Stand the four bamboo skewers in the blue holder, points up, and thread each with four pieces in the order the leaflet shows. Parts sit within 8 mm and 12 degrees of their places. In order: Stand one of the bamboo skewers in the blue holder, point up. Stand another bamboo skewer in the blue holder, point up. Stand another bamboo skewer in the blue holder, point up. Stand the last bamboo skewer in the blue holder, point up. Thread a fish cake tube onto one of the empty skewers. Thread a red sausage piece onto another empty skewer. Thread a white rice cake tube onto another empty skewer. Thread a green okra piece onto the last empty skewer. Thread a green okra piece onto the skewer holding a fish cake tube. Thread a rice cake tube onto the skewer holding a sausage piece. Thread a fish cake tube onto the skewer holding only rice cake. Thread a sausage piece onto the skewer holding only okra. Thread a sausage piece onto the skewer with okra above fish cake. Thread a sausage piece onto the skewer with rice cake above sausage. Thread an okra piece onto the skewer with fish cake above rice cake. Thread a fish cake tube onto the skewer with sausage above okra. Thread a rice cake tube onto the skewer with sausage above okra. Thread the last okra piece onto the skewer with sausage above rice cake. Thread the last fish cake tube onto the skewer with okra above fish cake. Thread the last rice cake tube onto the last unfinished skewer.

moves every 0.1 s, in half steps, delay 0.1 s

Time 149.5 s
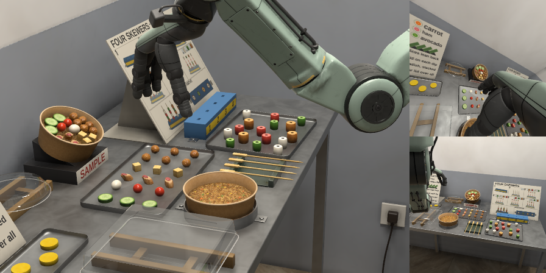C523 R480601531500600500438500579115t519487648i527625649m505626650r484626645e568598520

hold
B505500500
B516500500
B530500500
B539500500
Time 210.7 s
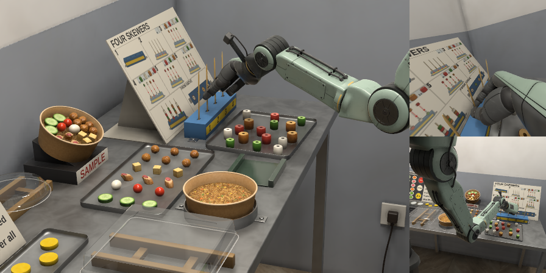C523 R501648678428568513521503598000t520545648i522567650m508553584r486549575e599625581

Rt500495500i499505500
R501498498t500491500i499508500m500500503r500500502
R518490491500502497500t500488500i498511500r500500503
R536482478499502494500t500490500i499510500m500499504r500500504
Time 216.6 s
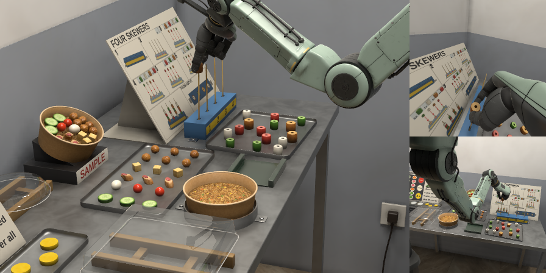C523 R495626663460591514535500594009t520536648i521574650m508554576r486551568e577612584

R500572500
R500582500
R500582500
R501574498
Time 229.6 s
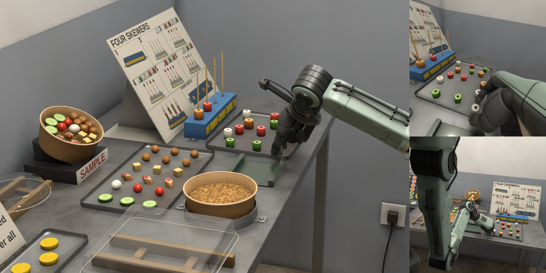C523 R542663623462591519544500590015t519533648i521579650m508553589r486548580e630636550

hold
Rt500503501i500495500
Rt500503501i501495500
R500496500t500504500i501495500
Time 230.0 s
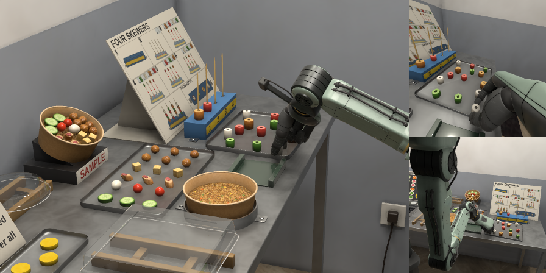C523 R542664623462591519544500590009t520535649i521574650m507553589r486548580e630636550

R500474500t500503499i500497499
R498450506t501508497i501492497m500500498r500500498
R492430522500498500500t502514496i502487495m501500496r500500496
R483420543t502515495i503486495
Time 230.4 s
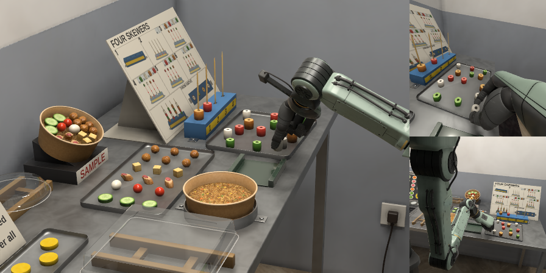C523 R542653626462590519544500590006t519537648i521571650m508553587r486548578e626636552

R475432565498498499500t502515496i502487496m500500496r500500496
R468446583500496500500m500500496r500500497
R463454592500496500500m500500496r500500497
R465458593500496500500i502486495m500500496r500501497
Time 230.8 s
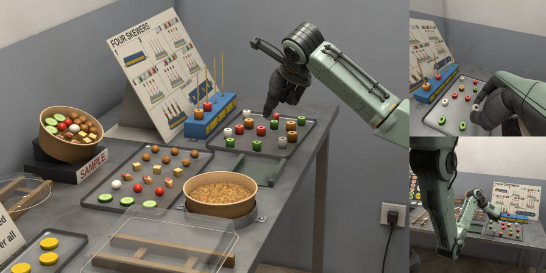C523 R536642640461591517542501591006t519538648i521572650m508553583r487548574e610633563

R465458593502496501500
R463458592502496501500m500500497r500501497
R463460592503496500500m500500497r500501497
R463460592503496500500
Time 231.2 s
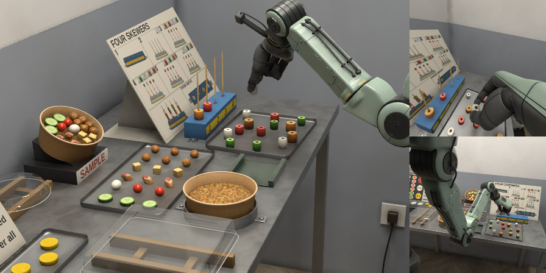C523 R527631663461591515538501592006t519538648i521571650m508553578r486550569e597625578

R463460592502496501500m500501497r500501498
R463460592502496501500
R460462586
R457468576502498501500
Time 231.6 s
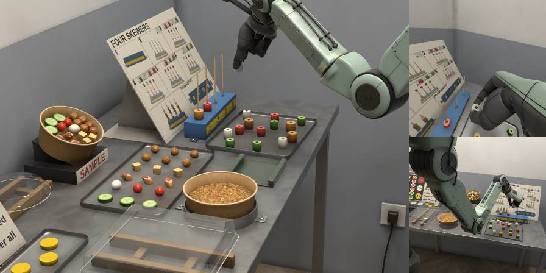C523 R518622684461591514535501594006t519538648i521571650m508554576r486551568e587614593

R462480552
R471490525
R481496510
R491498505
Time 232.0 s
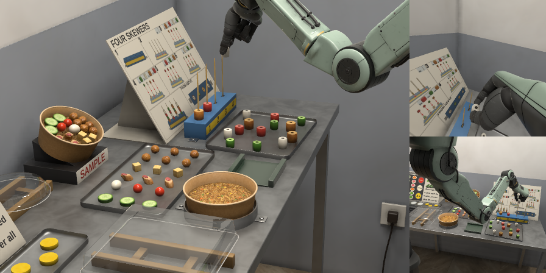C523 R512619692461591514535500594006t519538648i521571650m508554575r486551567e582607599

R495500503
R496502502
hold
hold
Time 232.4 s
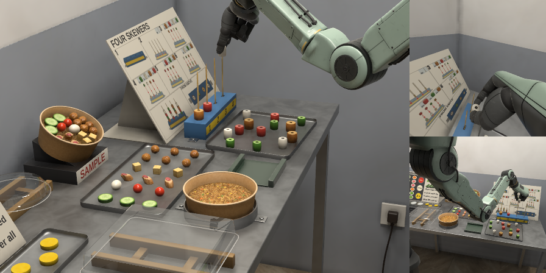C523 R511619692460591514535500594006t519538648i521571650m508554575r486551567e582607599

hold
R486500507
R473502514
R473506511
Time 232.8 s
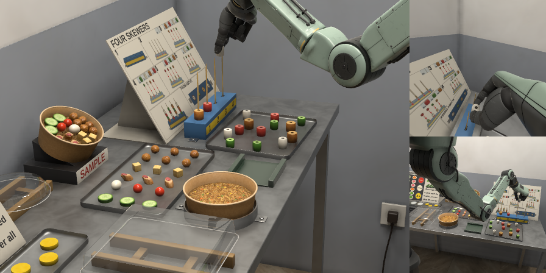C523 R508619694460591515535500594006t519538648i521571650m508554575r486551567e580604600

R481512507t503514496i502487496r500501500
R493520505
R502530501
R503552500
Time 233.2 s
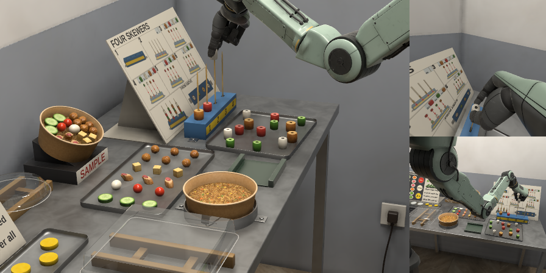C523 R505624695460591514535500594006t520538648i521572650m508554575r486552567e579604600

R501570498
R501582498
R501586498
R501580498
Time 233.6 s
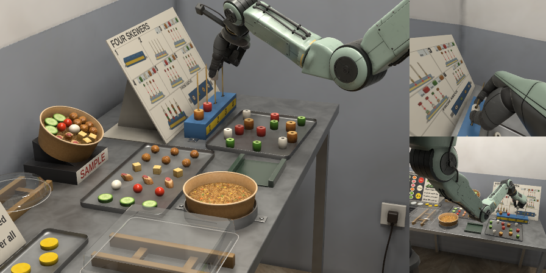C523 R506644694461591514535500594006t520538648i521572650m508554575r486552567e582608598

R501566498
R501548498
R501530498
R500514500
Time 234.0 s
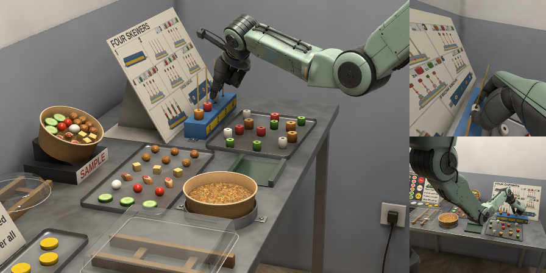C523 R506654694460591515535500594006t520538648i521572650m508554575r486552567e583610596

hold
hold
Rt503510498i502490497
R500502500t501504499i501496499
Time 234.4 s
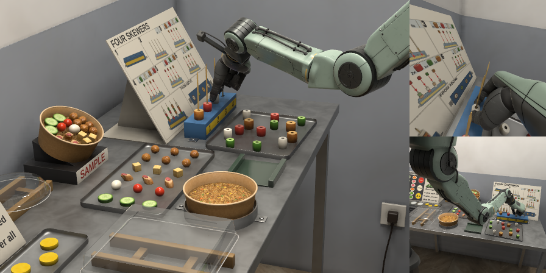C523 R506654694460591515535500594006t520538648i521572650m508554575r486552567e583610596

Rt499500500i500501500
Rt499500500
Rt500499500
Ri499501500
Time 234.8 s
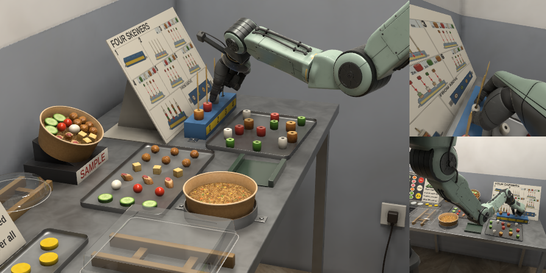C523 R506654694460591515535500594010t520535649i521574650m508554575r486552567e583610596

Rt500497500i499503500
R503498500t500496499i499504499
R518484494500498500500t500497500m500500501r500499501
R534472487500496500500t500499500i499503500m500499506r500498506
R556480479500486500500i500502501m500499505
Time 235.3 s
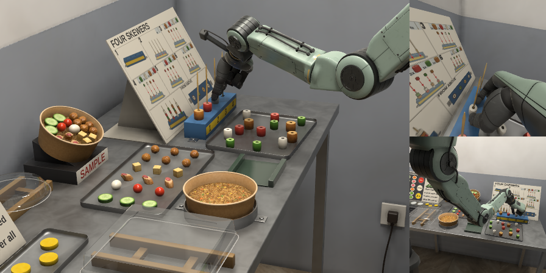C523 R510651693460591514534500594015t519532648i520578649m508554577r486550569e586613595

R574496473500476500500m500499508r500499507
R587508471500470500500m500501505r500499506
R589514467500466500500m500501505r500499505
R591518466497464500500m500500503r500499503
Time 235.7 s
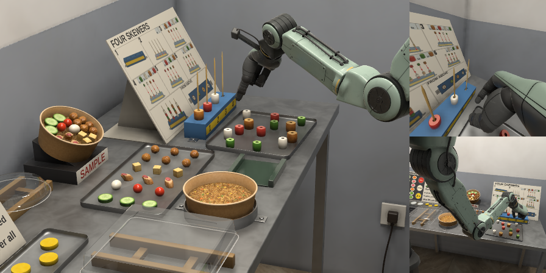C523 R530652685458591504509500600015t519532648i521579650m508554586r487548578e603624587

R592518467497464500500m499500503r500500502
R591518469500464500500
R591518469500462500500m500500502
R588516469499464502500
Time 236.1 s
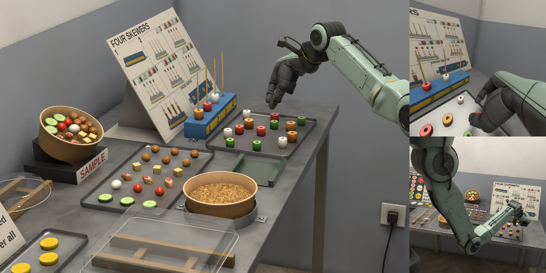C523 R548655678458591494485500599015t519532648i521579650m508553588r487549580e617630579

R582516470499466502500
R564514476498472499500m500499501
R544508485498482499500
R525506492498490499500
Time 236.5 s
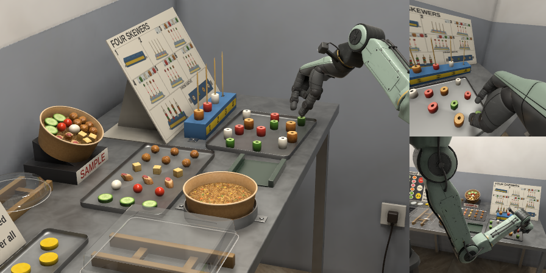C523 R562658672460591486465499594014t519532648i521579650m508552589r487549580e624632575

R511504496
R504500498
hold
hold
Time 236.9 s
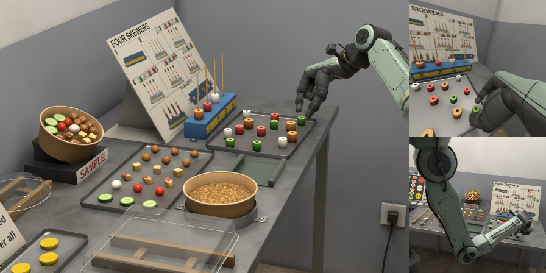C523 R564658672461591485463500593014t519532648i521579650m508552590r487549580e625632575

R497514510
R494526516
R497530510
R500528503
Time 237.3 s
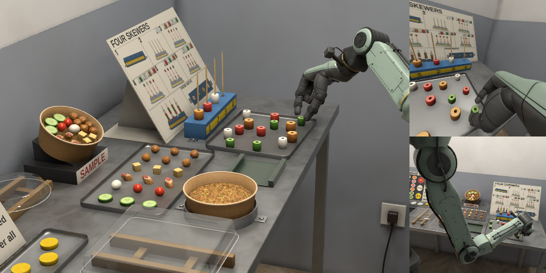C523 R563663674461591484463500593014t519532648i521579650m508552590r487549580e625632576

R500518500
R500506500500500500500
hold
hold
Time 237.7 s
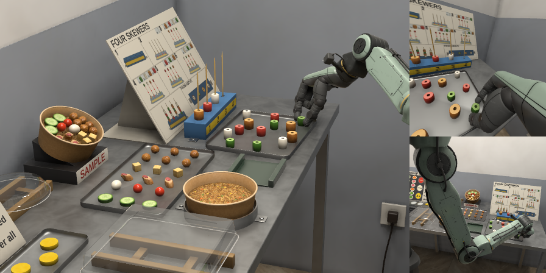C523 R563665674461591484463500593014t519532648i521579650m508552590r487549580e625632576

Ri500497500
R501502498t500504501i500494500
Ri500494500
R500500500t500505500i501494500
Rt500502499i500498499
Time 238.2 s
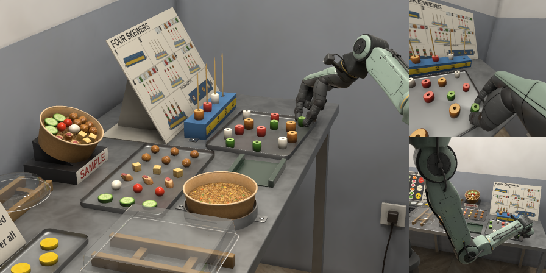C523 R564665674461591484463500593009t519535649i521574651m508552590r487549580e625632576

R500496500t500507498i501493498m500500499r500500499
R499476502t501513497i502488496m500500496r500500496
R495450503t502516496i503484495
R484430510500506500500m500500496r500500496
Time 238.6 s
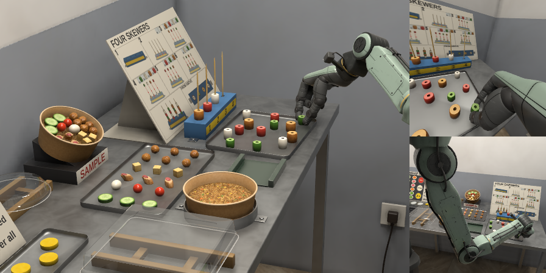C523 R563661674461591484463500593006t519537649i521572650m508552587r487549577e624632577

R469418521500516500500t503515496m500500496r500500497
R453424534500524500500m500500496r500500497
R440436544500530500500m500500496r500501497
R434446549500534500500
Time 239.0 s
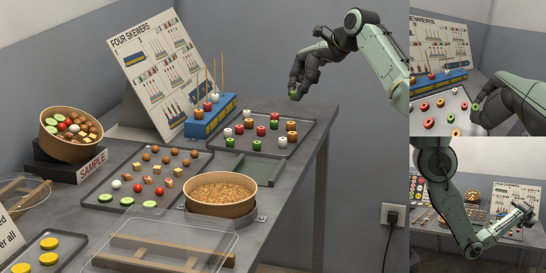C523 R555645680459591490477500597006t519537649i522572650m508552582r487549573e617628585

R431450549500534500500m500500496r500501497
R431450549500534500500
R431450549501536498500m500501497r500501497
R428452549501536498500
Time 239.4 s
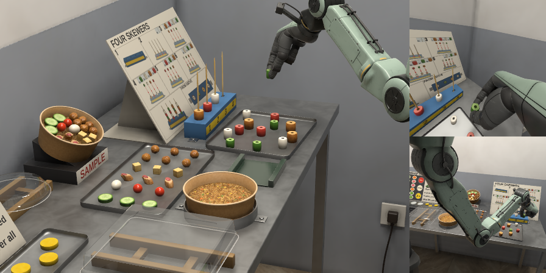C523 R538632694458591502507501600006t519537649i522572650m508553578r486550569e604620596

R428452549503534500500
R429456548503530500500t504516495m500501499r500501499
R431464542500526500500
R447476529500518500500
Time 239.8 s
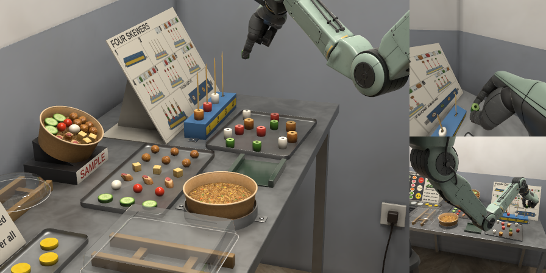C523 R524623703459591511528501596006t519538648i522572650m508554576r486551568e588607605

R468490517
R484496510503502500500
R492498504
R496498502500502500500
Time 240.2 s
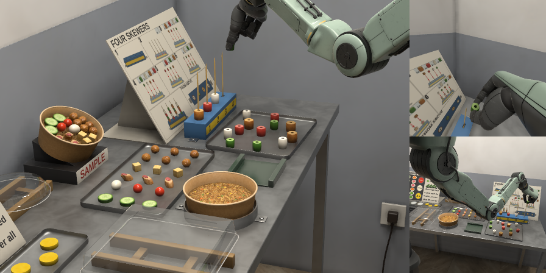C523 R517621707460591514534500594006t519538648i522572650m508554576r486552568e584602607

R496500502
Rt504515496
hold
hold
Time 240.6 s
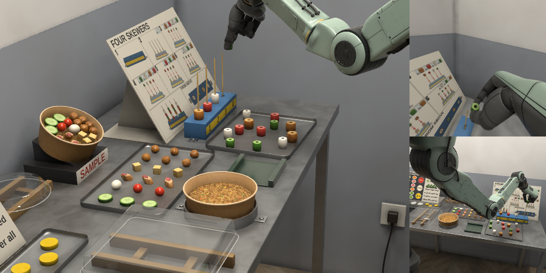C523 R516621707460591514535500594006t520538648i522572650m508554576r486552568e584601608

R486502504
R473504511
R474506510
R485512506
